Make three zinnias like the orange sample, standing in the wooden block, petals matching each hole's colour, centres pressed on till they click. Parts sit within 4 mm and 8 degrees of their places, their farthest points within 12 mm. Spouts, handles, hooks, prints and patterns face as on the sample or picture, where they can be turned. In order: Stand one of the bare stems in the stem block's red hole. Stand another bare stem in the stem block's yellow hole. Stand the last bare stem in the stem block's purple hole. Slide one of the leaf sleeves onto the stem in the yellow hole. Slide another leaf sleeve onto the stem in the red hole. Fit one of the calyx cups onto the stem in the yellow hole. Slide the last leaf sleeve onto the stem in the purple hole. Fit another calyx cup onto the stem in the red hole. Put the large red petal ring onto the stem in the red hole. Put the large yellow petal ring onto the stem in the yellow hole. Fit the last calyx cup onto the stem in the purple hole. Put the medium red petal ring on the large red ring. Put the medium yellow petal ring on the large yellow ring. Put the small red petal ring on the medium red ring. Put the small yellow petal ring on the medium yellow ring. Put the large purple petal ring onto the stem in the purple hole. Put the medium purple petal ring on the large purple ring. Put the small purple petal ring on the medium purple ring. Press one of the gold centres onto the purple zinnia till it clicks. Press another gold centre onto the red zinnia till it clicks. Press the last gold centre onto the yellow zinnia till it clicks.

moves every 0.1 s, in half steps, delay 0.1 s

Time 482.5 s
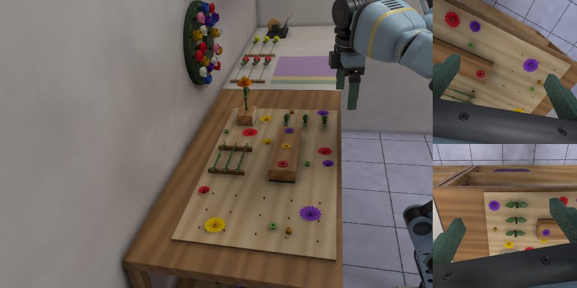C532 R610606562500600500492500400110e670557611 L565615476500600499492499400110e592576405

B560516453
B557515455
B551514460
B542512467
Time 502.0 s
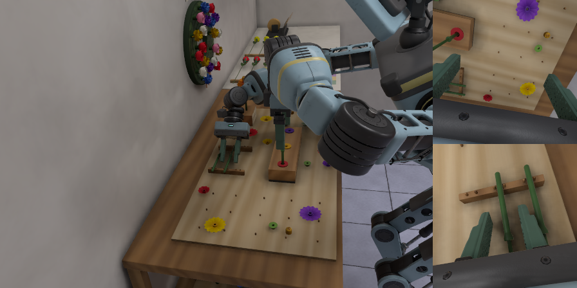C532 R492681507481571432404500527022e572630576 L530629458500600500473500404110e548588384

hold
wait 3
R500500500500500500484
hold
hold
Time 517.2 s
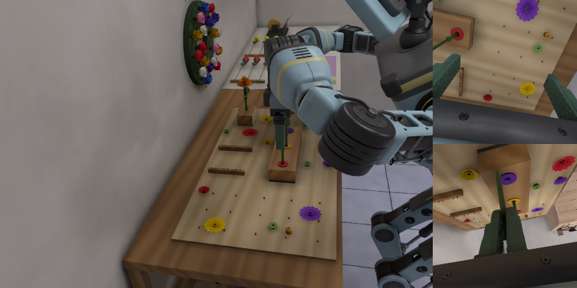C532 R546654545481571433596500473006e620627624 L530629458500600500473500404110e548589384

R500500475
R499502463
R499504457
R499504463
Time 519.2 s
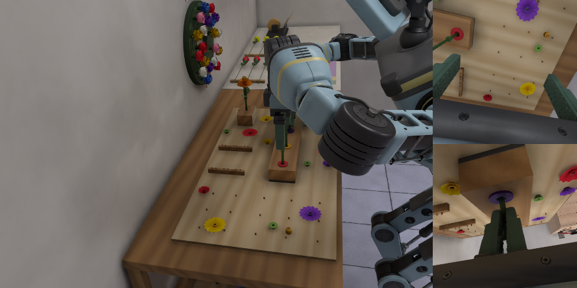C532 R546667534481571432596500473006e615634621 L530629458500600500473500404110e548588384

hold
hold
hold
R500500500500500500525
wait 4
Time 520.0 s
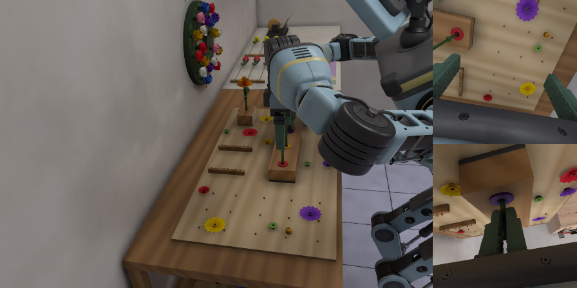C532 R546667534481571432596500473007e615634621 L530630458500600500473500404110e548588384

hold
hold
hold
R501498502
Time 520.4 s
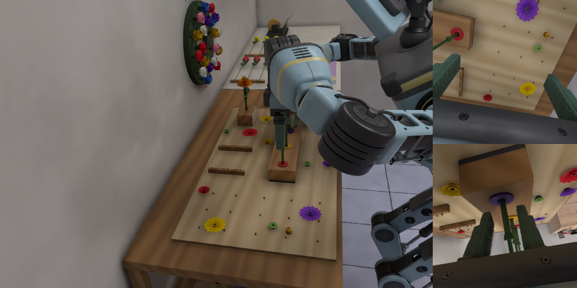C532 R546667534481571432596500473031e615634621 L530629458500600500473500404110e548588384

R503490510
R506478521500498500500
R508468531505494503500
R509464535512490507500
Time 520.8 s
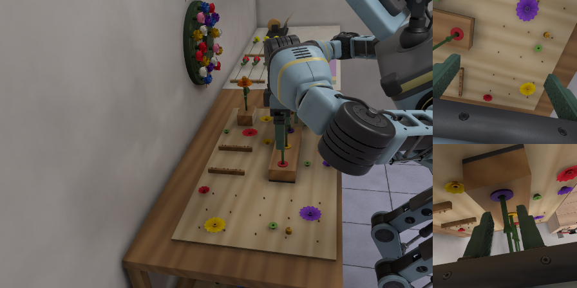C532 R547663538482572433597501475031e617632622 L530629458500600500473500404110e548588384

R510466530521482511500e500464506
R512472524528476511500
R519486526532470512500
R526502530537466513500
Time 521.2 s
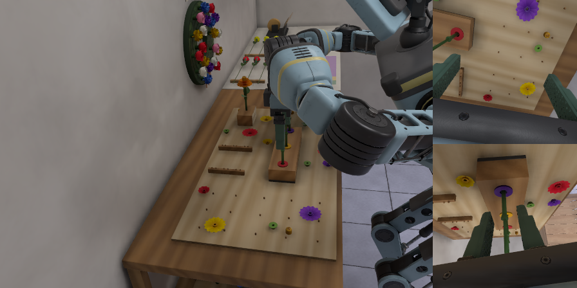C532 R550658544485582445599513493031e617625623 L530630458500600500473500404110e548588384

R532512535538460513500
R534516537540456510500
R534518537541454508500
R534518535540452504500
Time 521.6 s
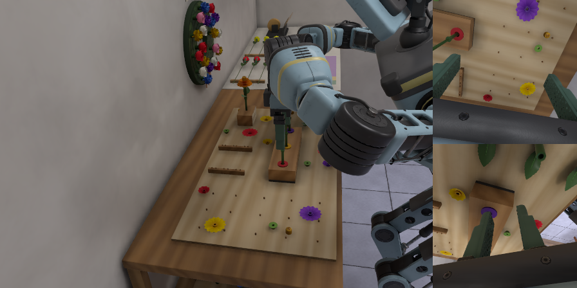C532 R558661552491595469594518530031e616622623 L530630458500600500473500404110e548588384

R532520535537454501500
R532524535537456499500e491488498
R529526532530460496500
R521526524524468496500
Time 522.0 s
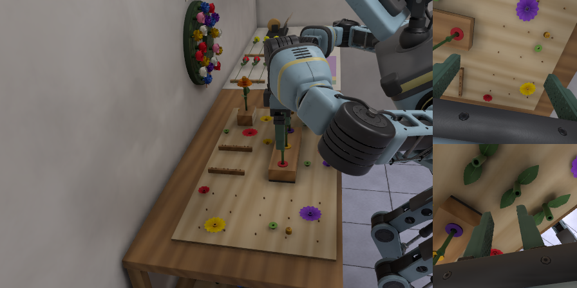C532 R564666560498600493577506563031e614620623 L530630458500600500473500404110e548589384

R512526513514482496500
R505524505506492498500
R501516502
hold
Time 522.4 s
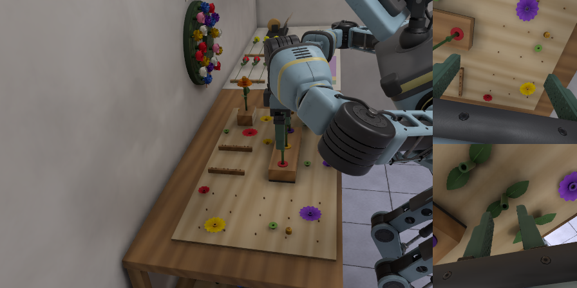C532 R566671561500600500571500570031e613622622 L530629458500600500473500404110e548588384

hold
hold
R498506501502500499492
R497514503
R497520505
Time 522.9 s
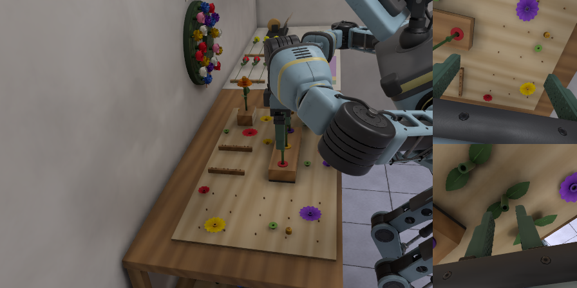C532 R566672562500600500571500570023e613622622 L530629458500600500473500404110e548588384

R499522504
R500518500
R498510501
R498504501
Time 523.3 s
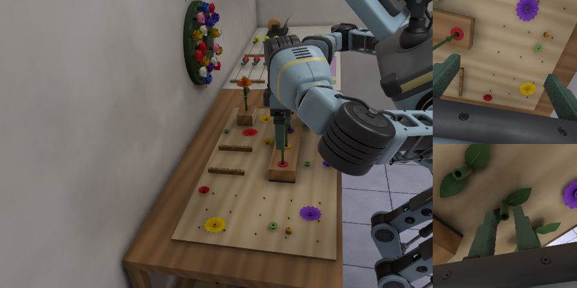C532 R565676562500600501571500570023e613624622 L530629458500600500473500404110e548588384

R500502500
hold
hold
R500500500500500500485
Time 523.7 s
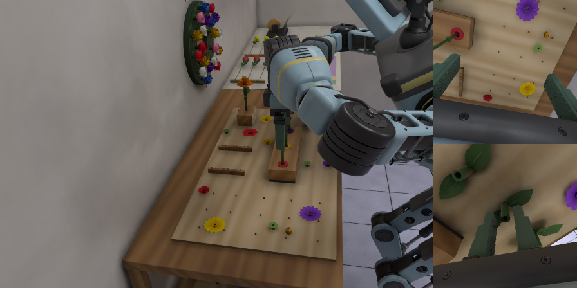C532 R565676562500600500571500570023e613624622 L530629458500600500473500404110e548588384

hold
hold
hold
hold
R500500500500500500497
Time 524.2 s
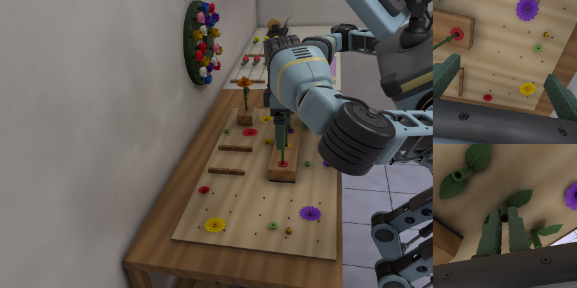C532 R565676562500600500571500570010e613624622 L530629458500600500473500404110e548588384

hold
hold
hold
R500484500
R499464498
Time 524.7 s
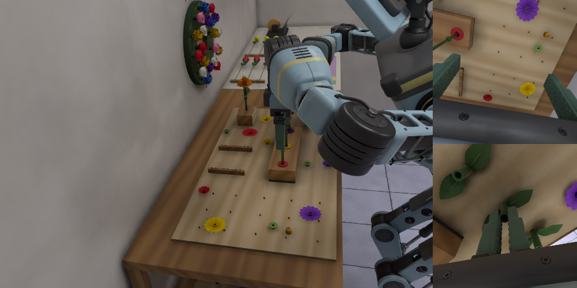C532 R565675562500600501571500570010e613624622 L530630458500600500473500404110e548588384

R495440489
R492418475e470460487
R483400459e453450477
R475392444e437448463
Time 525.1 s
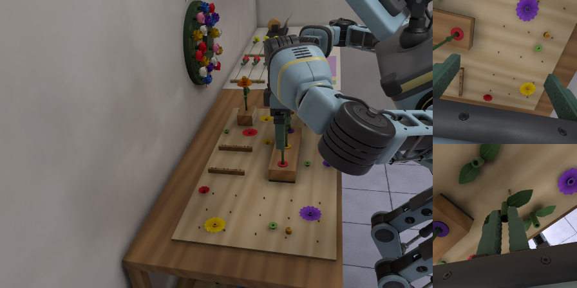C532 R563658557500600501571500570010e607616619 L530629458500600500473500404110e548588384

R473392435e436426455
R472394431e443410447 Le500500500
R468402424e448404437
R463416413e445420425
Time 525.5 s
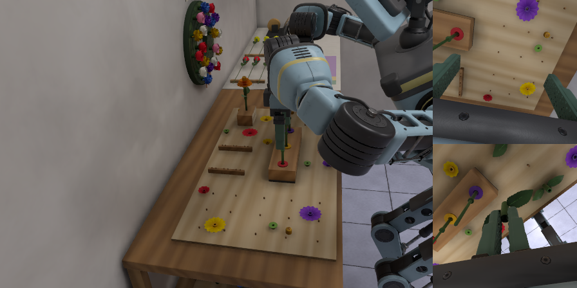C532 R557635542500600501571499570010e594597607 L530629458500600500473500404110e548588384

R458440401e440444412
R454466394498498501500e438468407
R458486403e446484411
R465498420e460490426
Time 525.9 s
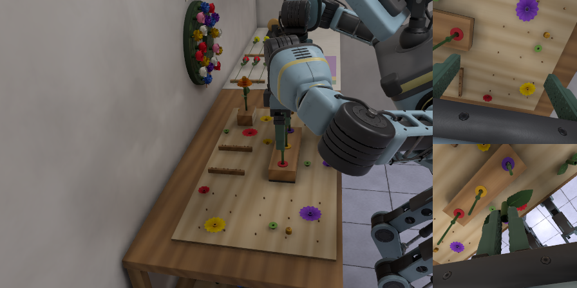C532 R549626522501600500571499571010e584589592 L530630458500600500473500404110e548589384

R475506444
R485506465
R492504484
hold
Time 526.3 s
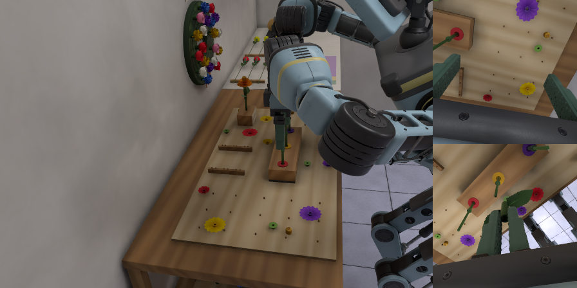C532 R544627511500600500571500571010e577588579 L530630458500600500473500404110e548588384

hold
hold
R494500502
R488502501
R484508500
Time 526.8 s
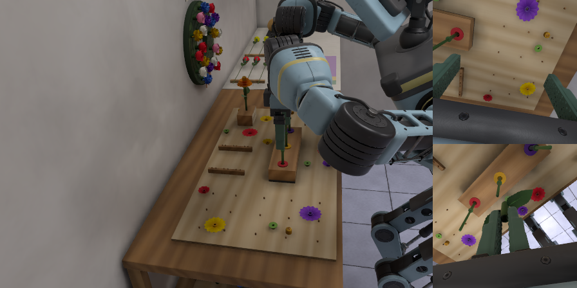C532 R543627511500600500571500571010e576588578 L530629458500600500473500404110e548588384

R484512500
R490514501
R496514499
R498512499
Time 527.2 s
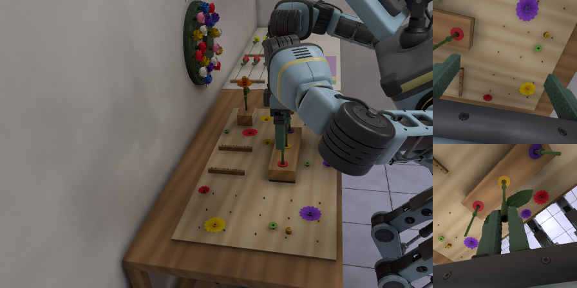C532 R540629511500600500571500571010e576590578 L530630458500600500473500404110e548588384

R499510498
R502510499
R501508502
R501506502
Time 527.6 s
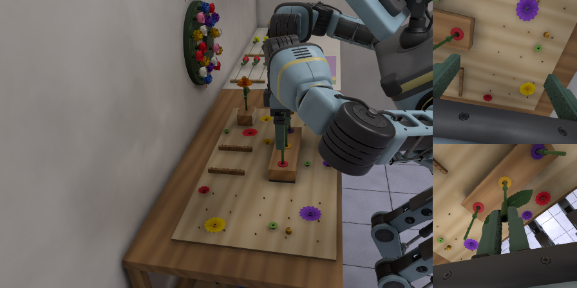C532 R540632511500600500571500571010e575591578 L530630458500600500473500404110e548588384

R500502500
hold
hold
R500510500
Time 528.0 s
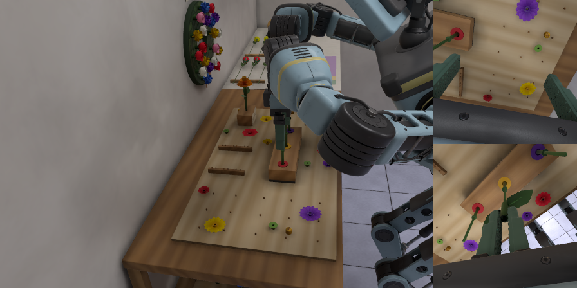C532 R540632511500600500571500571010e575592578 L530629458500600500473500404110e548588384

R500522500
R500532500
R500536500e499510504
R500540500e500512506
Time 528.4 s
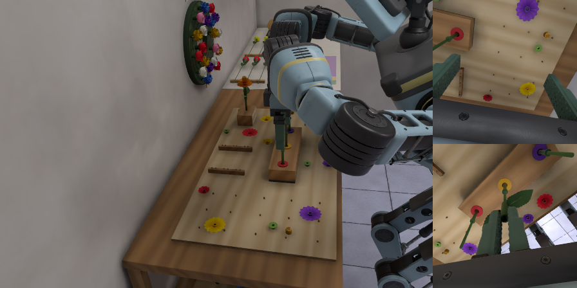C532 R540638511500600500571500571010e575594579 L530630458500600500473500404110e548589384

R500540500
R500540500
R500538500
R500534500
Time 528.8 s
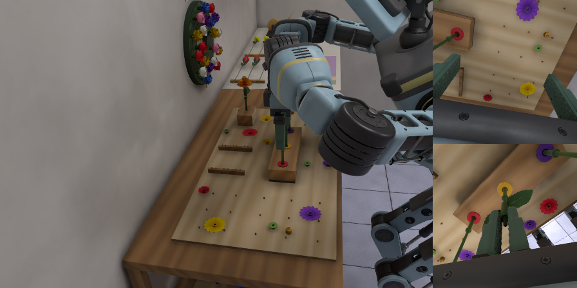C532 R540647511500600500571500571010e574599580 L530629458500600500473500404110e548589384

R498526501
R500516500
R500508500
R500504500
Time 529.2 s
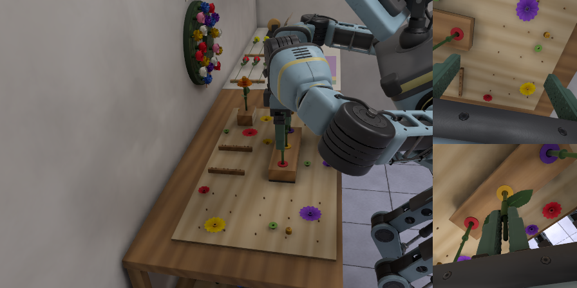C532 R540651511500600500571500571010e574601580 L530629458500600500473500404110e548589384

hold
hold
R500500500500500500521
hold
hold
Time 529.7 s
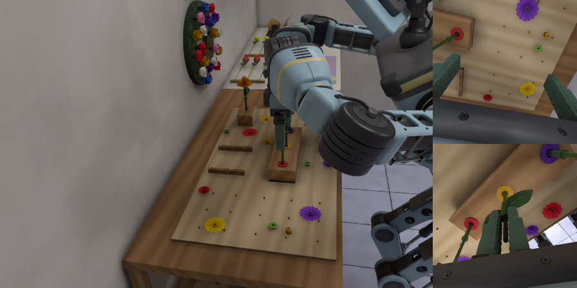C532 R540651511500600500571500571020e574601580 L530629458500600500473500404110e548589384

hold
R500498500
R500486500
R500468500
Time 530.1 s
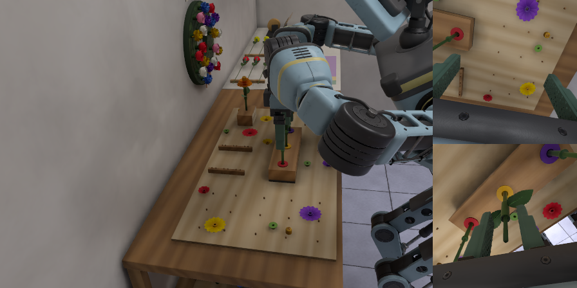C532 R540651511500600500571500571031e574601580 L530630458500600500473500404110e548589384

R500442500
R502424501e509454494
R506426507
R514444515
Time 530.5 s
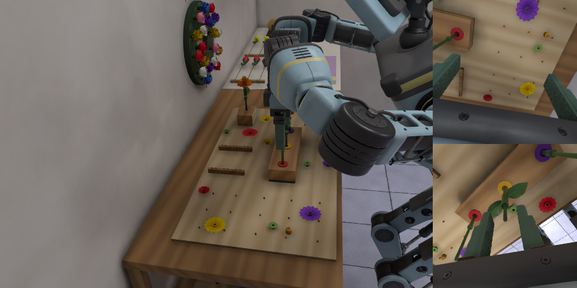C532 R540638511500600500571500571031e575593580 L530630458500600500473500404110e548589384

R526478530
R541508545
R555536560
R566554572
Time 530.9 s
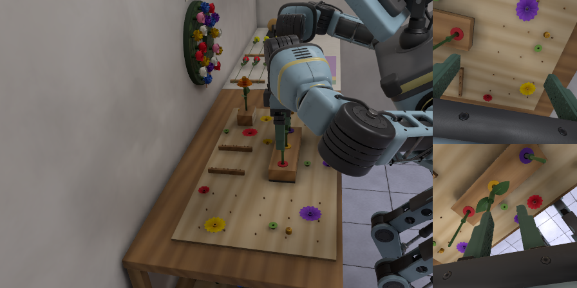C532 R547635519500600500571500571031e581594590 L530630458500600500473500404110e548589384

R572562578e555532585
R573562580e566534586
R573562580e573538582
R575562580501502498500e580538578
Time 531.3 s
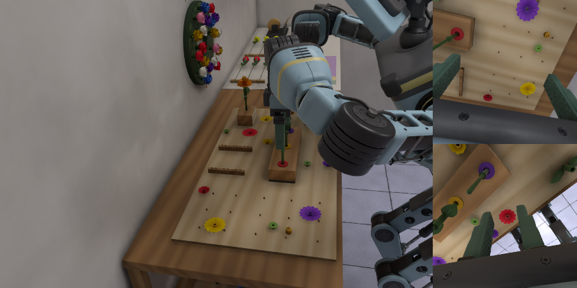C532 R563648536500600500571501571031e595602610 L530630458500600500473500404110e548589384

R573562580e591536571
R569562575
R557558560500500500500
R540554543
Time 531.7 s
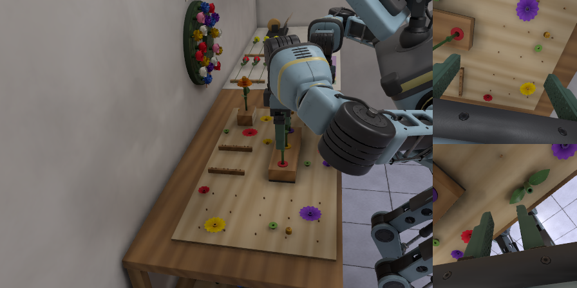C532 R579662553500600500571500570031e615611623 L530629458500600500473500404110e548588384

R521544524
R506532509
R501518502
hold
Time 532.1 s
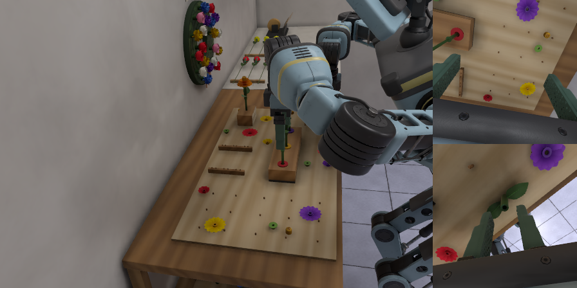C532 R583670558500600500571500570031e620614625 L530630458500600500473500404110e548588384

hold
hold
R500506500500500500492
R498514501
R498520501
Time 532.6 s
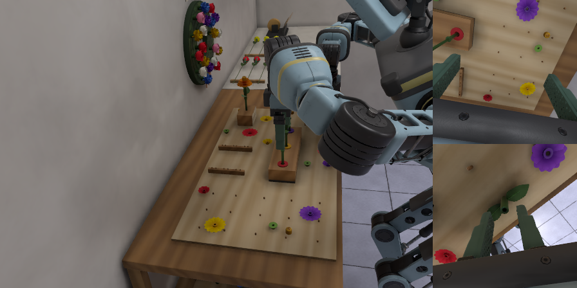C532 R583672558500600500571500570024e620616625 L530629458500600500473500404110e548588384

R500522500
R500518500
R500512500
hold
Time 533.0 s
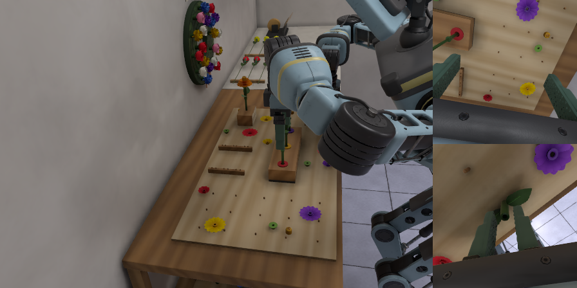C532 R582676558500600500571500570023e620618625 L530629458500600500473500404110e548588384

hold
hold
R500500500500500500485
hold
hold
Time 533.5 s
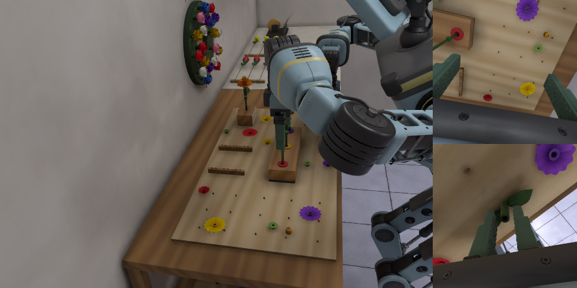C532 R582676558500600500571500570011e620618625 L530629458500600500473500404110e548588384

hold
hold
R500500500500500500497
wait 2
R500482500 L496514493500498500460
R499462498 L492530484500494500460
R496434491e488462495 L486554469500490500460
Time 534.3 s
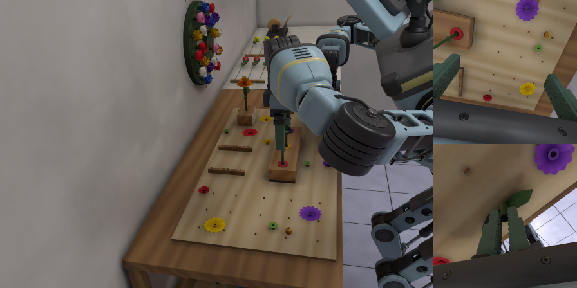C532 R582673558500600500571500570010e620616625 L529632457500600500474500404100e549590382

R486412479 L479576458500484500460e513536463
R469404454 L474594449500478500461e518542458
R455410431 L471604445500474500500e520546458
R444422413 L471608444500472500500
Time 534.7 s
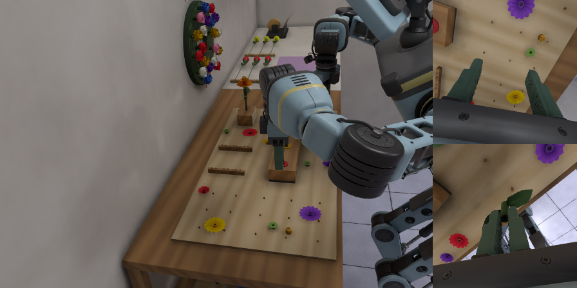C532 R578655551500600500571500570011e607604619 L524649447500600500487500401043e552599374

R437434403 L473604445500474500500
R433446400e408456408 L478592454500480500500
R432454398e418458401 L483576465500486500500
R432460396e428466397 L489556480501492502500
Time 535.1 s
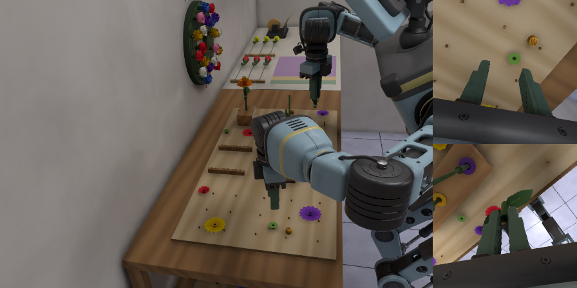C532 R564641529501600500571499570010e587595599 L519671436501600500505500400040e555608368

R431464394e437472392 L496536493501496502500
R431464394e446476388 L500518500
R432464398e456480387 L500504500
R439470410e469482396
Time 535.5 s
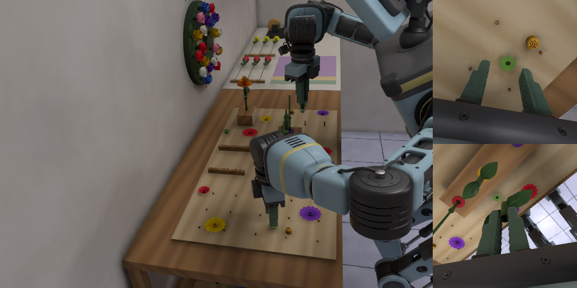C532 R549632506501600500571499570010e574589574 L518678435500600500508500400040e555610368

R450476426e482484414
R462484450
R476490471
R488494487
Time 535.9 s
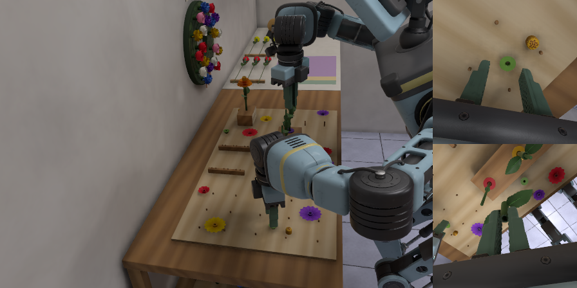C532 R539627491501600500571499570010e572587559 L518678435500600500508500400040e555610368

R495498497
hold
hold
R493502496 L501508498500500500492
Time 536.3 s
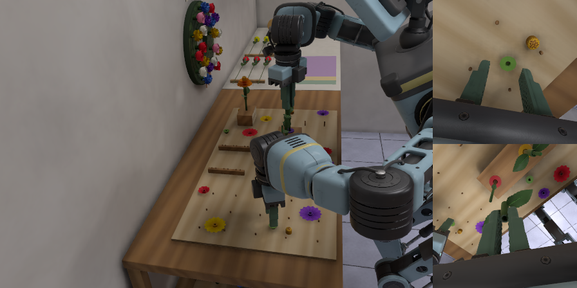C532 R538627490500600500571500570010e571587558 L518678435500600500507500400040e555610368

R483502490 L503516495
R478506485 L503522495
R478510487 L503524497
R488512493 L501518498
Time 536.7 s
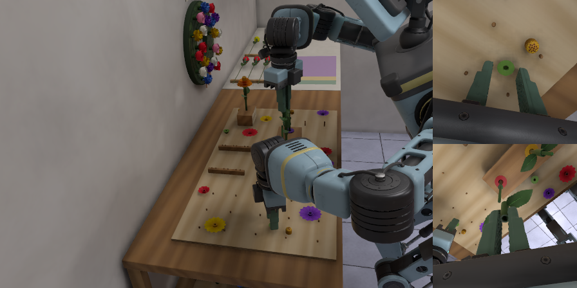C532 R534628488501600500571500570010e570588554 L519682434500600500507500400032e556612367

R495514497 L500512500
R499512496
R499510496
R499510498
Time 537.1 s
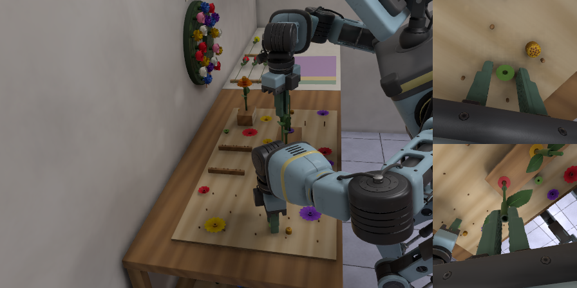C532 R533631487500600500571500570010e570589553 L519684434500600500507500400032e556612367

R500510500
hold
hold
hold
R500512500 L500500500500500500486
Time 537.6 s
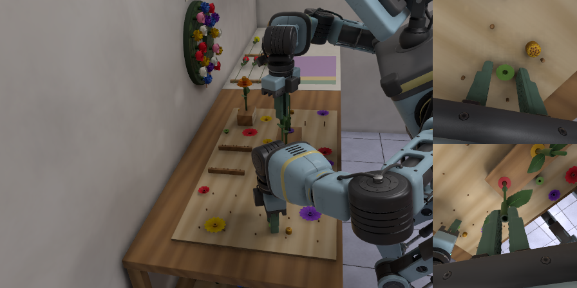C532 R533632487500600500571500570010e570590554 L519684434500600500507500400032e556612367

R500524500
R501532502
R501536502e498510507
R500540500 L500500500500500500494
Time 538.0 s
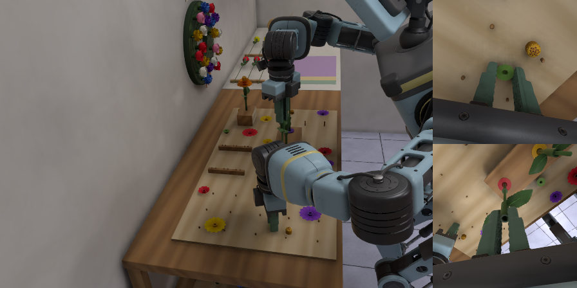C532 R534638487500600500571500570010e569593555 L519683434500600500507500400022e556612367

R500538500
R500540500
R500538500
R500532500
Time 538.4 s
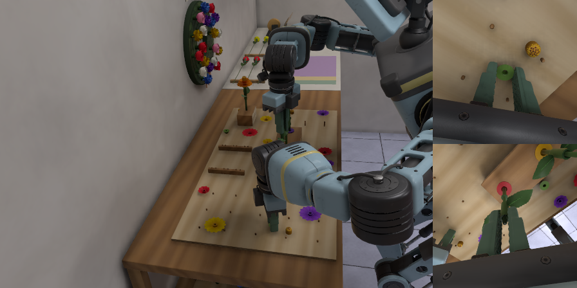C532 R534646487500600500571500570010e568597556 L519683434500600500507500400021e556612367

R500526500
R500518500
R500510500
hold
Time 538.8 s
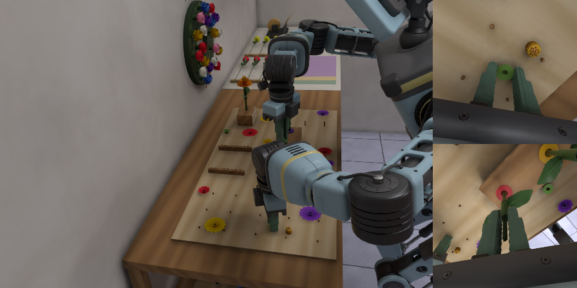C532 R534651487500600500571500570010e568600556 L519683434500600500507500400021e556612367

hold
R500502500500500500521 L500486500
R500498500 L501468504
R500484500 L505446519500504500500e494476508
